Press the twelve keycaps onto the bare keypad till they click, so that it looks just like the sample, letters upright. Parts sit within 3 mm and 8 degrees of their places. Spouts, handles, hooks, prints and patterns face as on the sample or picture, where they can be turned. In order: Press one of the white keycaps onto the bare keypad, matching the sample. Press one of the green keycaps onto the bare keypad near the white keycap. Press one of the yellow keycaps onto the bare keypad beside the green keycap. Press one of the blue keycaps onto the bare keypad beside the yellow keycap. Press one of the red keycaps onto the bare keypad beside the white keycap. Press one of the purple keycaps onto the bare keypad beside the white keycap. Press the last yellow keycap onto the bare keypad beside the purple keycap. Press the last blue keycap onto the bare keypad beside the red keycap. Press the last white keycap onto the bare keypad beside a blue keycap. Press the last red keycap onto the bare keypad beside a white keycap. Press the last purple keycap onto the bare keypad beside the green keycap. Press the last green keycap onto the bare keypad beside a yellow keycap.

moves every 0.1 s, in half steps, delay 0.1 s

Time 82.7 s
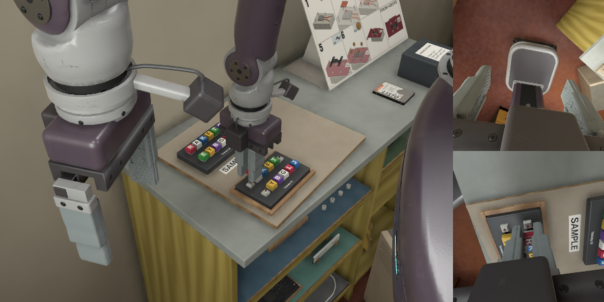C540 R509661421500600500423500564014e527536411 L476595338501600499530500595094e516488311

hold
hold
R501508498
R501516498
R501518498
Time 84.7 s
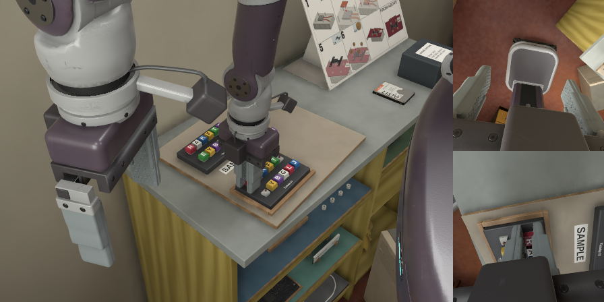C540 R509666421500600501424500565014e525542411 L476595337501600500530500595094e516488311

R501500498497500500509
hold
hold
hold
hold
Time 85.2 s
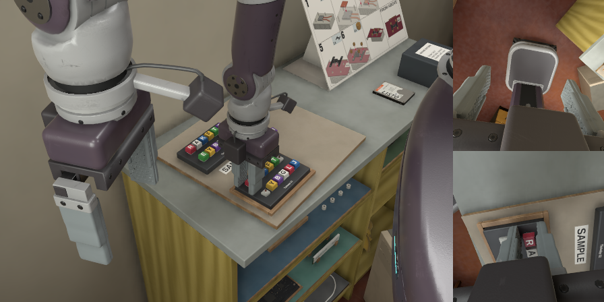C540 R509666421500600500424500565023e525542411 L476595338501600499530500595094e516488311

hold
R501480498500500500504
R502464501
R508462519502502501500
R515472539501504498500
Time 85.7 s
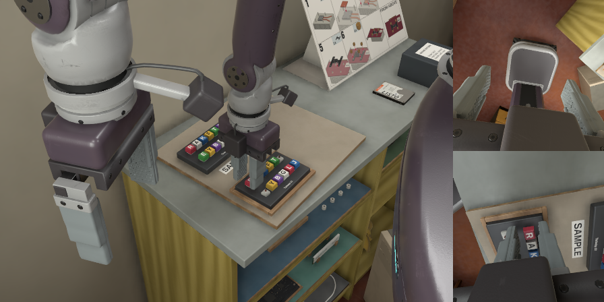C540 R509662421500600500424500565027e526539411 L476595338501600499530500595094e516488311

R521482570501510498500
R529488593500512500500
R535494608500514500500
R538498614500514500500
R536502610501514498500
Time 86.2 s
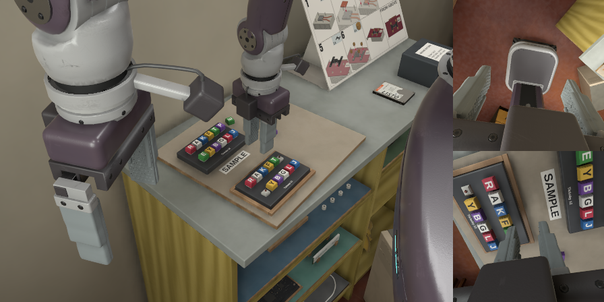C540 R516659443500600499431501572027e534536422 L476595338501600499530500595094e516488311

R533506601503514500500
R525510578503510500500
R519512553503508500500
R510508526
hold
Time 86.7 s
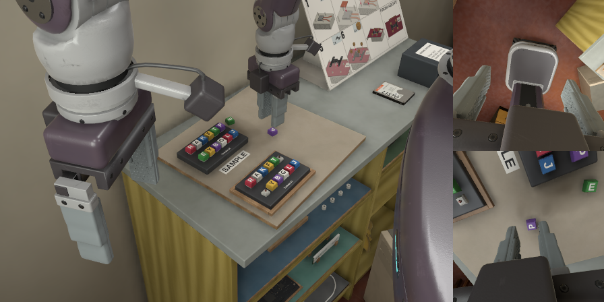C540 R522661464500600500438500578027e541542434 L476595338501600499530500595094e516488311

hold
hold
R501512498
R498528499
R500536497
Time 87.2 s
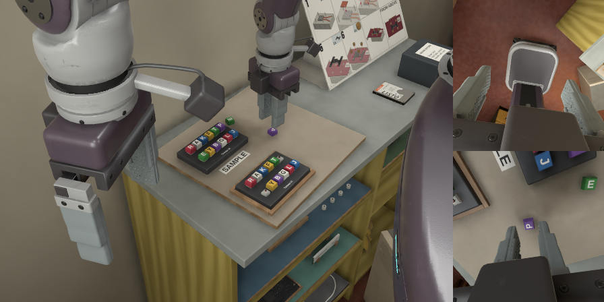C540 R522663464500600500438500578027e541544435 L476595338501600499530500595094e516488311

R500534497
R501526498
R501516498
R501506498
hold
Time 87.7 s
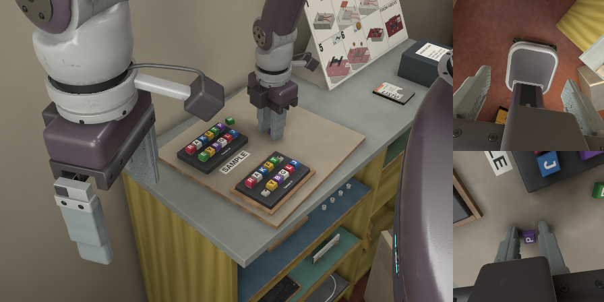C540 R522670464500600500438500578027e541551436 L476595338501600499530500595094e516488311

hold
R501498498500502500473
hold
R501498498500500500500
hold
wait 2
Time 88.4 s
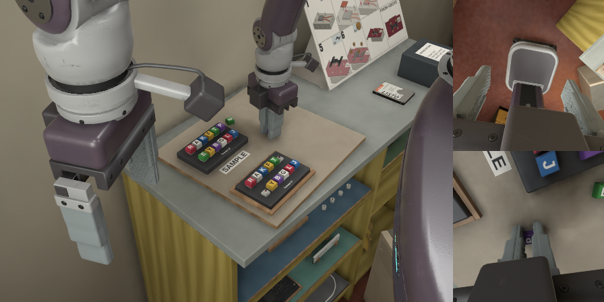C540 R522671464500600500438500579014e541552436 L476595338501600499530500595094e516488311

R501478498
R500460497500504500500
R501448493500518500500
R503452487500538500500
R505468481500564500500
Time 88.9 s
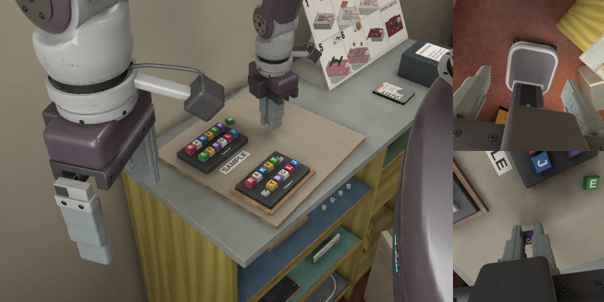C540 R522663463500600500445500584014e541546435 L476595338501600499530500595094e516488311

R504484475500586500500
R505494471500600500500
R503496470500606500500
R505496468500608500500e499494484
R505496468500608500500e499492484
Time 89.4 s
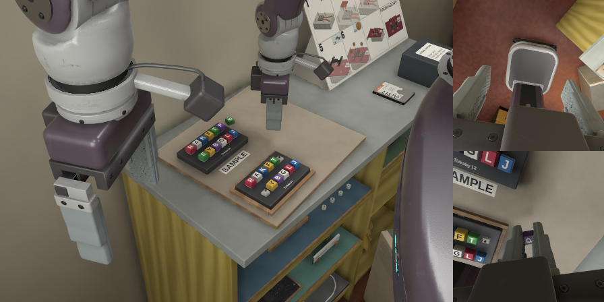C540 R523660457500600501524499597014e541540432 L476595338501600499530500595094e516488311

R505496468500608500500e500494487
R505496468500608500500e500494487
R505500468499608502500
R505498468500610500500
R507500468500610500500
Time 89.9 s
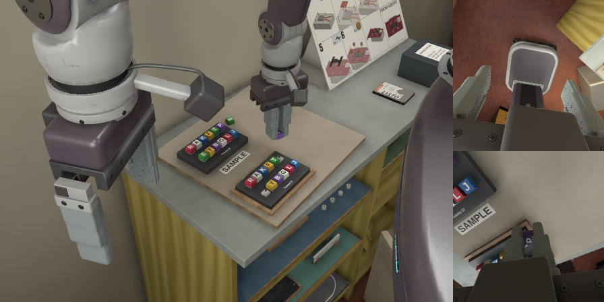C540 R524660449500600500594500535014e541538428 L476595338501600499530500595094e516488311

R506500469500606500500
R505502471500602500500
R502502474500592500500
R502502478502572501500
R502502484502550501500
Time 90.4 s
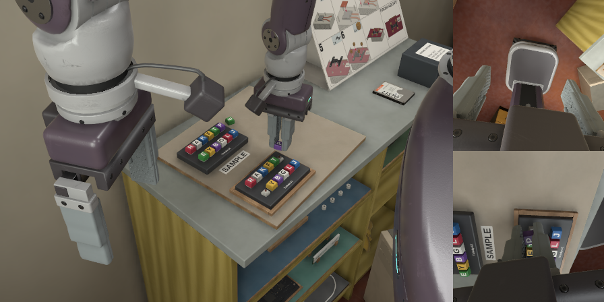C540 R525661442500600499586499449014e539537425 L476595338501600499530500595094e516488311

R502500491500528500500
hold
hold
R502506497
R502516497502500501500
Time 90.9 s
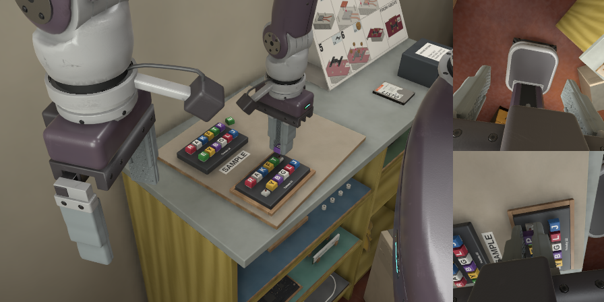C540 R525661441500600499576499435014e539537425 L476595338501600499530500595094e516488311

R501520498
R501518498
R501514498
R501510498
hold
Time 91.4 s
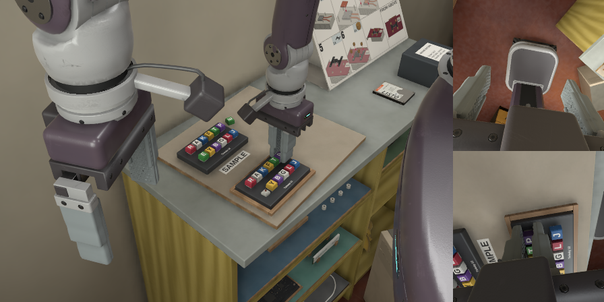C540 R525666440500600500576500435014e538541426 L476595338501600499530500595094e516488311

hold
hold
R501510498
R501516498
R501520498
R501524498
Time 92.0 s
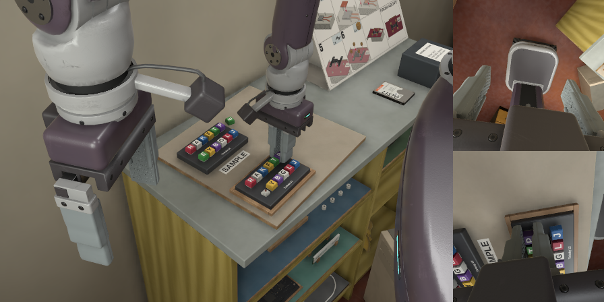C540 R525666441500600500576500435014e538542426 L476595338501600500530500595094e516488311

hold
R501524498
hold
hold
R501512498
R501502498500502500510
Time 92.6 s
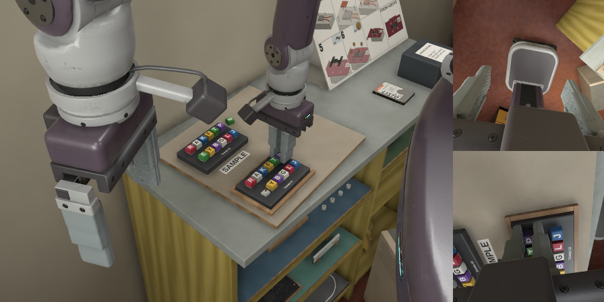C540 R525666441499600500576501435014e538542426 L476595337501600500530500595094e516488311

R501500498500502500509
R501498498500500500500
hold
hold
hold
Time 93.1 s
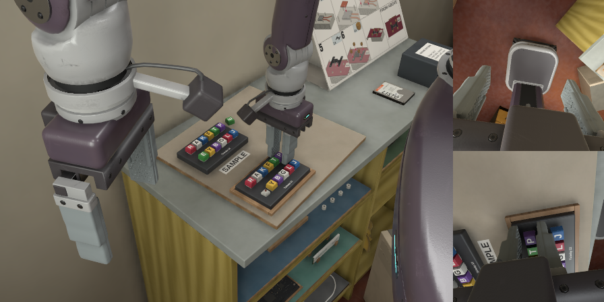C540 R525666441500600500576500435023e538542426 L476595338501600499530500595094e516488311

hold
R501482498
R500466500
R490464513500504500500
R478474531500510500500
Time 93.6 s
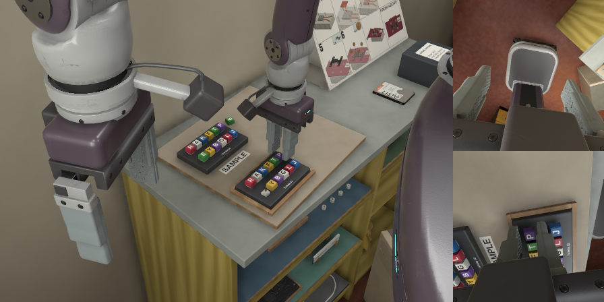C540 R525663441500600500576500435023e539539425 L476595338501600499530500595094e516488311

R460482555500516500500
R447488575500520500500
R438494586501522498500
R436498589501524498500
R438502586502524501500
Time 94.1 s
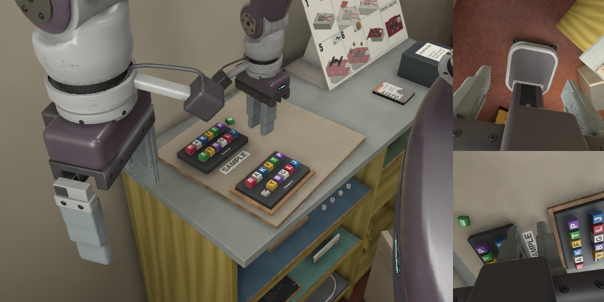C540 R513659458500600500564499423023e535543431 L476595338501600499530500595094e516488311

R445506577502522501500
R458508561502516501500
R471510541502510501500
R484506521502506501500
hold
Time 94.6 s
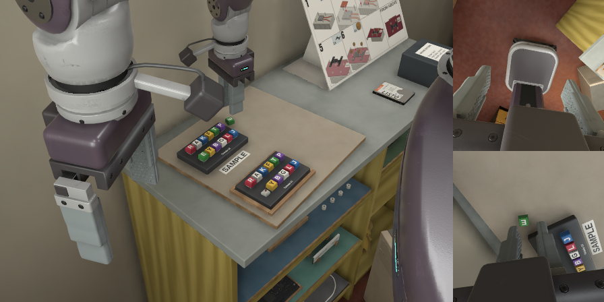C540 R502661474500600499553499415023e533554435 L476595338501600499530500595094e516488311

hold
hold
R502512497502502501500
R504526498
R504534498500504500500
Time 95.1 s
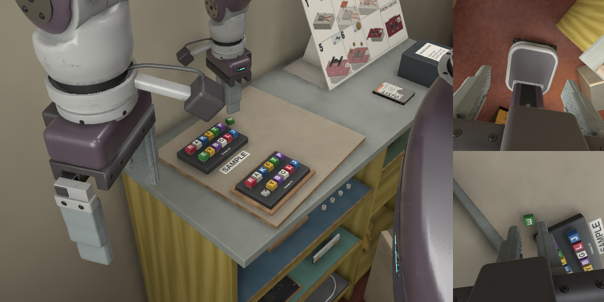C540 R501662475500600500551500414023e532556436 L476595338501600499530500595094e516488311

R501532498
R502526497
R502518497
R501510498
R500504497
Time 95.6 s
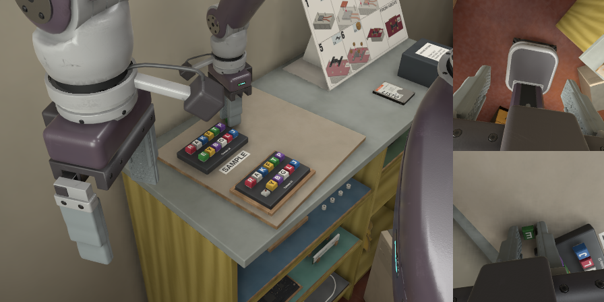C540 R501670474500600500550500413023e532563436 L476595338501600499530500595094e516488311

hold
hold
R501498498
R501498498502500501477
hold
hold
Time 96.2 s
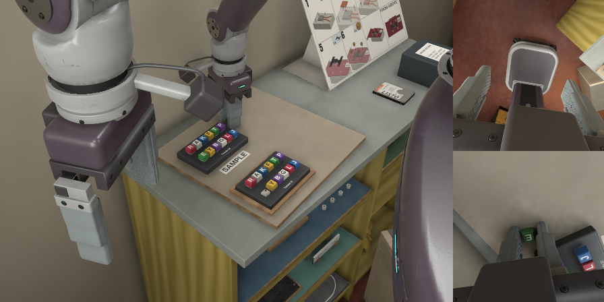C540 R501671474500600500550500413023e532564436 L476595338501600499530500595094e516488311

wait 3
R503494500
R506492499
R507494501
R509496502
R509498502
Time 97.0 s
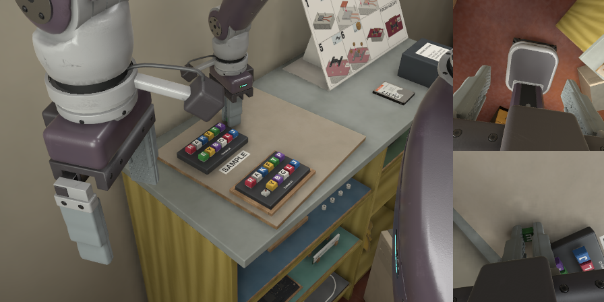C540 R502670475499600500550501413014e533563436 L476595338501600499530500595094e516488311

R507500501
R503502500
R501500498500500500510
hold
R501498498
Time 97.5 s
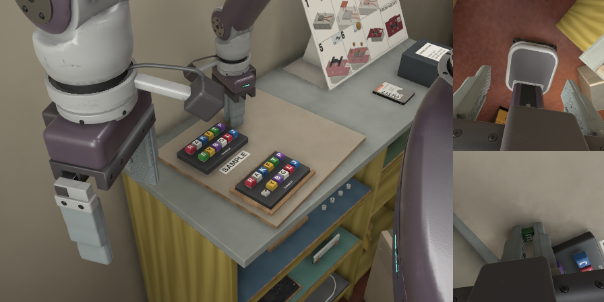C540 R503671475500600500550500413024e533563437 L476595338501600499530500595094e516488311

hold
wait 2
R501480498500500500503
R501462498500498500500
R500450497500484500500
R501454496501466498500
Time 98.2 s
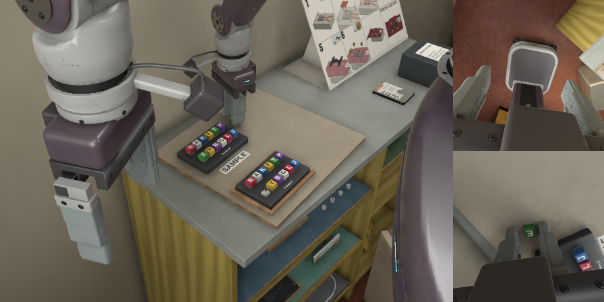C540 R503667475499600500550500413027e533560437 L476595338501600499530500595094e516488311

R502468497501442498500
R502486497498424499500
R504496495498412499500
R501498496500406500500
R501498496500404500500
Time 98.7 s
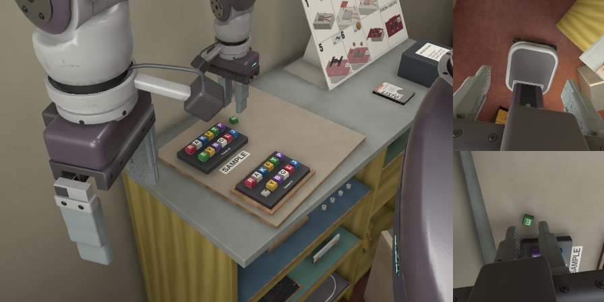C540 R503661475500600500587500451027e533554436 L476595338501600499530500595094e516488311

R501498496500406500500
R504496495498410499500
R504496495498418499500
R502498497500436500500
R501498498500456500500
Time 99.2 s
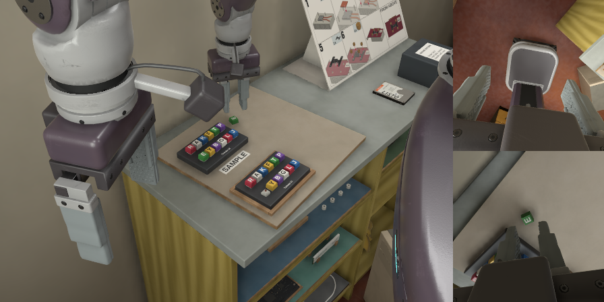C540 R504661474500600500595500530027e533553436 L476595338501600499530500595094e516488311

R501498498500476500500
hold
hold
hold
R501510498
